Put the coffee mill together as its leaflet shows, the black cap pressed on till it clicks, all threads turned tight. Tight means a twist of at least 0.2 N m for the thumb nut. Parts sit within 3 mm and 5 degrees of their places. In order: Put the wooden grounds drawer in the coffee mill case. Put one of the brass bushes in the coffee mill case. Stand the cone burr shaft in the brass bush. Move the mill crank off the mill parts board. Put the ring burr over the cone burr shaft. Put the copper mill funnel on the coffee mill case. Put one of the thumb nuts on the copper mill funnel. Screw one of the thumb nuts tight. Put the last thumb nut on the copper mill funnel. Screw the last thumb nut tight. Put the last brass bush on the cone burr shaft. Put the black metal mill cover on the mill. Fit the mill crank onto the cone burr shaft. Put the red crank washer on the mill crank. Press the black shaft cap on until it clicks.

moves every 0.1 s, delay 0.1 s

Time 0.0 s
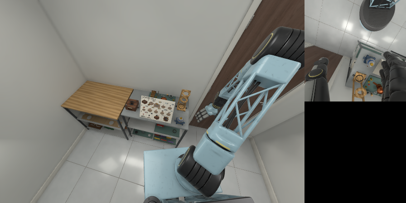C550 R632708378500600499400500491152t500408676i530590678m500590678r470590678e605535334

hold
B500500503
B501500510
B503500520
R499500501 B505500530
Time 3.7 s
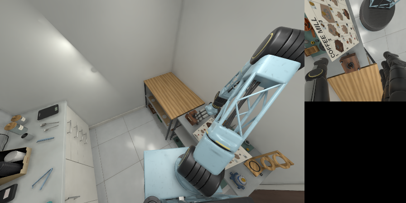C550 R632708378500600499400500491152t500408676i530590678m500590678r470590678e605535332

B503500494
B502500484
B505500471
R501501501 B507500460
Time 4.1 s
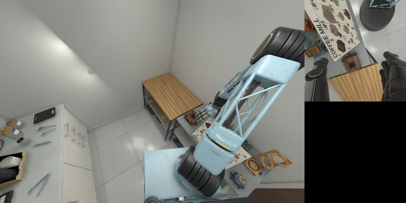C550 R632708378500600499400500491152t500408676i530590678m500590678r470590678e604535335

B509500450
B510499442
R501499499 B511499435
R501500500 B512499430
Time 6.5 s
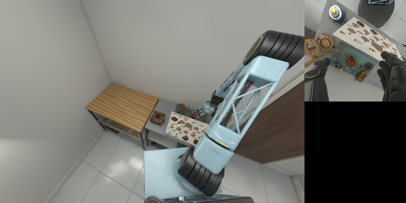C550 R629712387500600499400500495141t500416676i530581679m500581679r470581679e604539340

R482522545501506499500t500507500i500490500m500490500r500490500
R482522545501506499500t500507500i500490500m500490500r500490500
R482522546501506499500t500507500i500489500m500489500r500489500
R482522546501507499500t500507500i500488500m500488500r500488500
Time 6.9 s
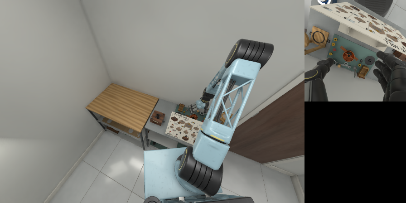C550 R621722406501600500400501504119t500425676i530568678m500568678r470568678e598549354

R482522545501507499500t500508499i500489500m500489500r500489500e478529531
R482522545501506499500t500508499i500495500m500495500r500495500e478530530
R482522546501506499500t500509499i500496500m500496500r500496500e479531528
R483522546502506499500t500509500e480533526
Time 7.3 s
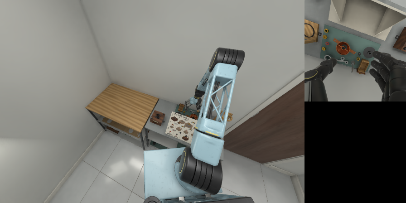C550 R614732426502600500401502514100t500434676i530557678m500557678r470557678e590562368

R482523545502506499500t500500501i500497500m500497500r500497500
R482523545501507499500t500507501i500493500m500493500r500493500
R482522546501507499500t500501500i500499500m500499500r500499500
R483524545502507499500
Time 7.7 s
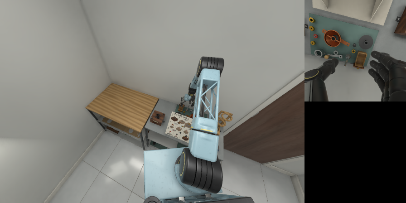C550 R606741445503600500403503524089t500440676i530553678m500553678r470553678e581577378

R485528541502507499500t500502499i500503500m500503500r500503500
R486534536501508499500t500502500
R489540528501507499500t500502500
R493543519502505499500
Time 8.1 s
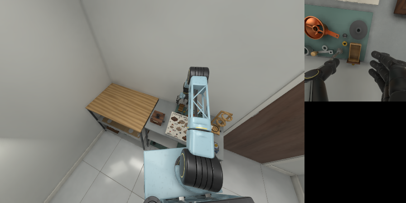C550 R599754462504600500406504535089t500442676i530555678m500555678r470555678e573597386

R497537510502504499500
R500528503502503499500
R501517500
R501508499501500500500
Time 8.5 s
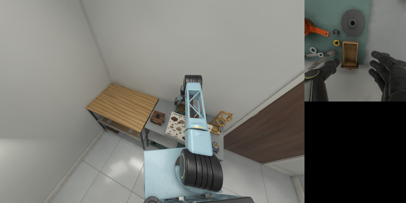C550 R597769466506600501409505540089t500442676i530555678m500555678r470555678e571614390

R501502500
hold
R501500500
hold
hold
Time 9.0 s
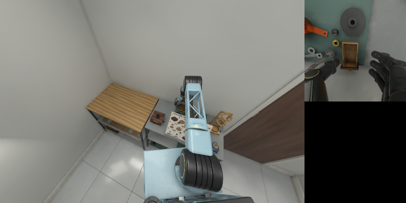C550 R598770466506600502409504540089t500442676i530555678m500555678r470555678e571616390

hold
R501502500t500502500i500498500m500498500r500498500
R503505500t500501500i500499500m500499500r500499500
R507514500t500506500i500496500m500496500r500496500
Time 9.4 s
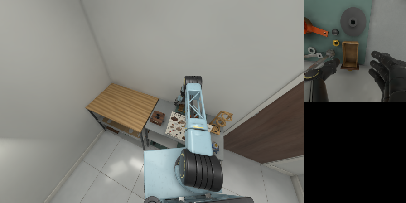C550 R598771466506600502409504540089t500443676i530555678m500555678r470555678e572616390

R509521500t500503500i500498500m500498500r500498500
R506526499t500505500i500497500m500497500r500497500
R501524501500500500500t500500499i500499500m500499500r500499500
R499517500t500499500i500500501m500500501r500501500
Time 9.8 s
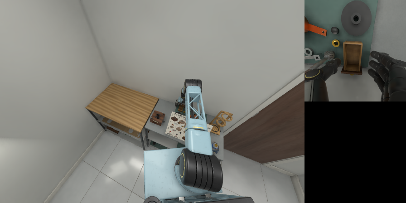C550 R601778466505600501409504540082t500446676i530552678m500552678r470552678e574625390

R500509500i500501500m500501500r500501500
R501503500t500499500
R501501499
hold
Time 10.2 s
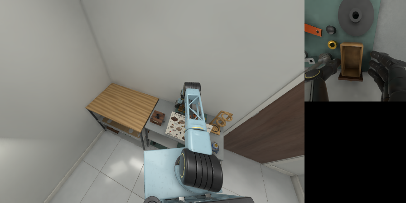C550 R601784466506600501409505540083t500446676i530552678m500552678r470552678e574630390

hold
R499500500
hold
Rt500504500i500496500m500496500r500496500
Rt500507500i500493500m500493500r500493500
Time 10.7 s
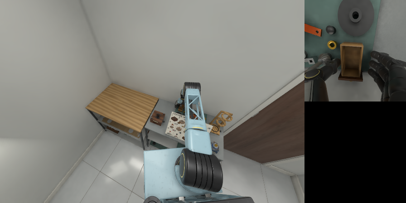C550 R600784466506600501409505540083t500446676i530552678m500552678r470552678e574630390

Rt500510500i500490500m500490500r500490500
Rt500507500i500489500m500489500r500489500
Rt500498500i500488500m500488500r500488500
Rt500501500i500501500m500501500r500501500
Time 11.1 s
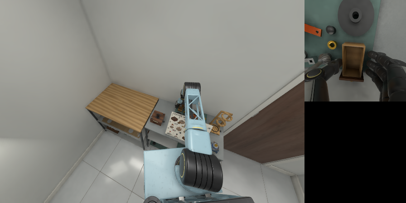C550 R601784466506600501409505540067t500453676i530543678m500543678r470543678e574630390

Rt500507500i500499500m500499500r500499500
Rt500513498i500498499m500498499r500498499
Rt500501500i500498500m500498500r500498500
Rt500496500i500496500m500496500r500496500
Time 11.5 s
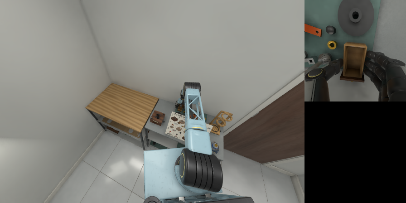C550 R601784466506600501409505540058t500457676i530539678m500539678r470539678e574630390

Ri500500501m500496500r500496500
Ri500501500m500495500r500496500
R501500500t500505500i500499500m500499500r500499500
Rt500511499i500496499m500498500r500498500
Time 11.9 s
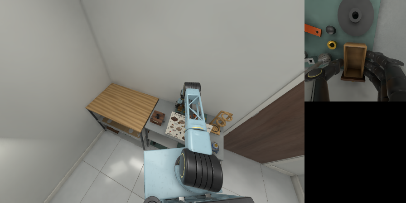C550 R600784466506600501409505540057t500454676i530538678m500535678r470535678e574630390

Rt500514498i500494499m500497499r500497499
Ri500495499m500496499r500496499
R500500500t500512498i500493499m500492499r500493499
R499500500
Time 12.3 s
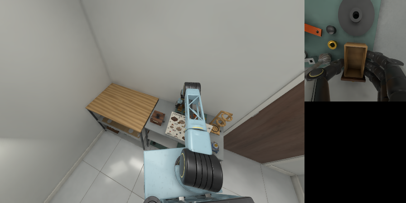C550 R601784466506600501409505540053t500459675i530536678m500535678r470535678e574630389

hold
Rm500493498
hold
R500498499
R499496498e496495501
R496489495e493485502
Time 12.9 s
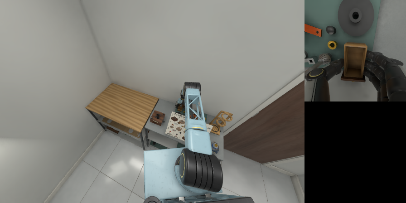C550 R601783466505600501409504540052t500459676i530535678m500535678r470534678e574630389

R492479492
R491467492500506500500
R495457495499516500500
R497452497499523501500
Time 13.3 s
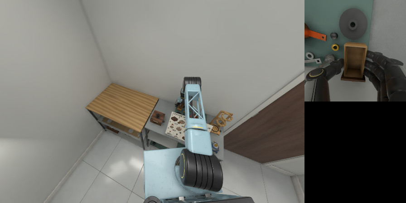C550 R598773463506600501411504546052t500459676i530535678m500535678r470534678e571618390

R494450496499527501500
R485457492499529501500
R474471486498530501500
R463486481498530501500
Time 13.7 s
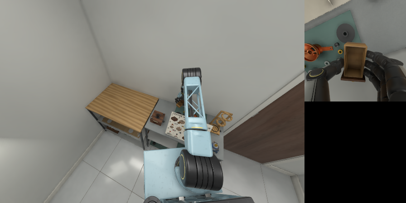C550 R593754461504600499437503577052t500459676i530535678m500535678r470534678e564600389

R456495477499529501500
R452498475499528500500e456483496
R451499473499528500500e455487496
R451500473499528501500e458487494
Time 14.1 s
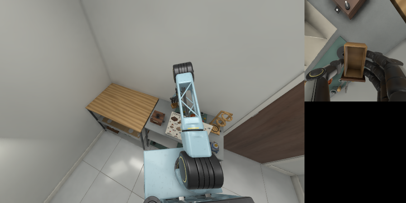C550 R574751450503600497475503597052t500459676i530535678m500535678r470534678e548591387

R452501472499528501500
R453499471499528501500
R453500468500528501500
R455500466500528501500
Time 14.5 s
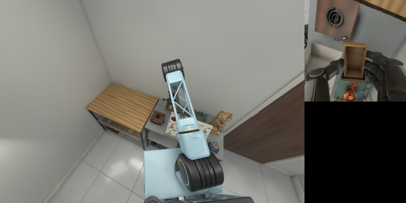C550 R554752438500600496518504598052t500459676i530535678m500535678r470534678e531586384

R457499464499528501500
R459499462499528501500
R461499460500528500500e469486485
R463500458500528500500e472487485
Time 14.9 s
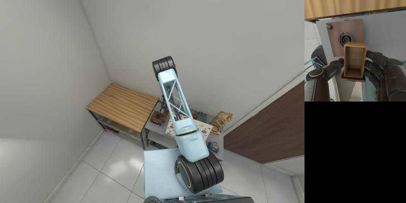C550 R536752422498600497557504582052t500459676i530535678m500535678r470534678e518579378

R464500457500528501500e478486486
R465500456500527501500e483486487
R466499456500527500500
R467501458499528500500
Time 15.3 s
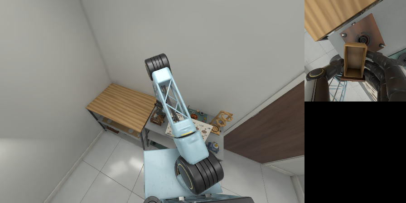C550 R520752404496600500586503551052t500459676i530535678m500535678r470534678e508573372

R469504461500529501500
R477507470500524501500
R490509483499516500500
R496511491499509500500e538510517
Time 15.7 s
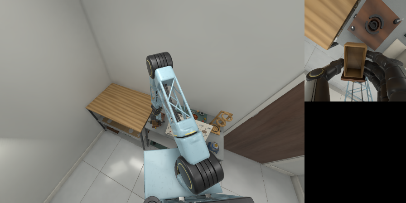C550 R509754389496600501599503515052t500459676i530535678m500535678r470534678e510569371

R494511494500507500500e560514524
R498511495500508501500e557515522
R499511497500508501500e538516515
R494510496500507501500e525515511
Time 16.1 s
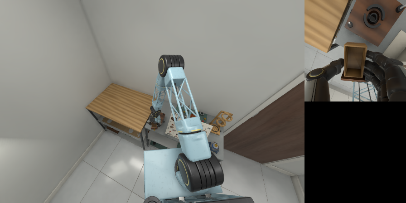C550 R506759386497600502600503503052t500459676i530535678m500535678r470534678e525575378

R495518497501511501500e520522512
R499533499501519501500e519538516
R501543500501523501500e520549518
R500541500501521500500e523548516
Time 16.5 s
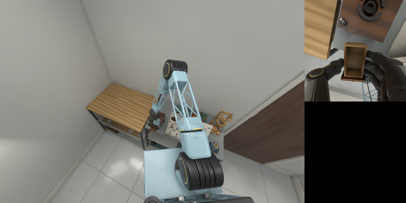C550 R506770385497600503598504481052t500459676i530535678m500535678r470534678e534585384

R499531501501516500500e523539512
R500519500500508500500e516525507
R500509500500503500500e508513503
R500503500e505505501
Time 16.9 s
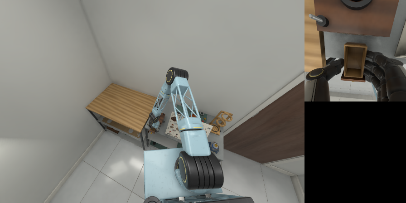C550 R506782385498600503593503463052t500459676i530535678m500535678r470534678e541601389

Re502501500
R500499499
hold
hold
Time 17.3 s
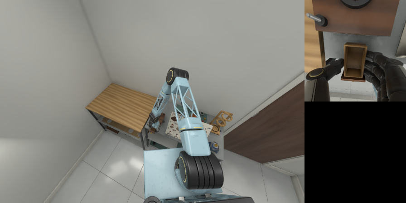C550 R506782385498600504593503463052t500459676i530535678m500535678r470534678e542602389

hold
R501500500
hold
hold
R500501502
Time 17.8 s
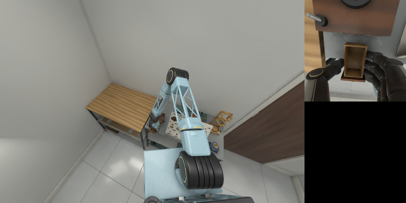C550 R506782385498600504593503463052t500459676i530535678m500535678r470534678e543602389

R499502504
R499504507
R499505509
R501505509500501500500
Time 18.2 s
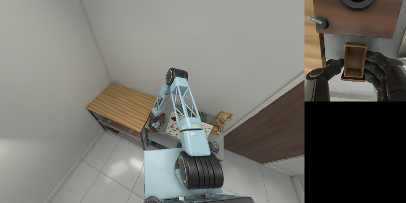C550 R506783387498600504593503463052t500459676i530535678m500535678r470534678e541603389

R502503509
R502501505
R501500503
hold
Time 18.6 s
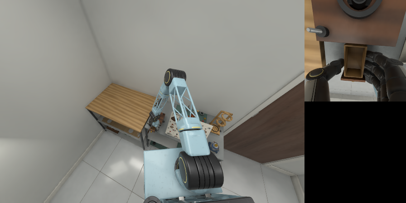C550 R506784391498600504592503462052t500459676i530535678m500535678r470534678e539603389

hold
hold
R501499501499500500500
R501499502
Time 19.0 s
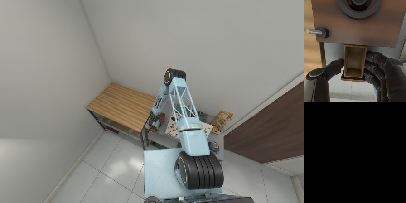C550 R506784391498600504592503462052t500459676i530535678m500535678r470534678e539603389

R501499503
R502500503
hold
R501500502
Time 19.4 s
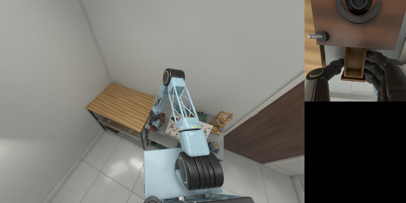C550 R507784392498600503592503462052t500459676i530535678m500535678r470534678e536602389

hold
R501501501
R501501501
R501500502
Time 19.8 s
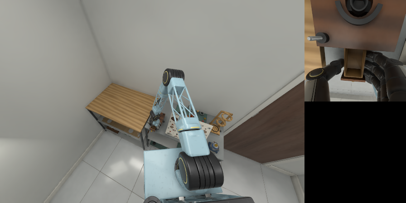C550 R507785393498600503592503462052t500459676i530535678m500535678r470534678e536602389

R501500503
R502500503
R501500503501500500500
R501500503502500500500
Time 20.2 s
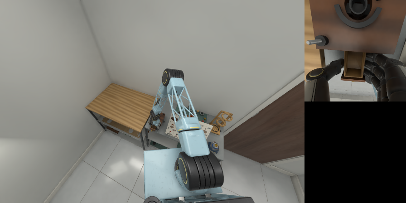C550 R508785394498600503592503462052t500459676i530535678m500535678r470534678e535602389

hold
hold
hold
hold
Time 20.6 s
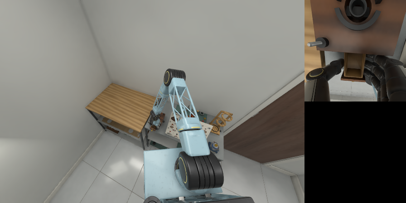C550 R508785395498600505592503462052t500459676i530535678m500535678r470534678e538603389

Rt500509498i500496499m500495499r500495498
Rt500503500i500499500m500498500r500498500
Rt500499500i500501500m500501500r500501500
hold
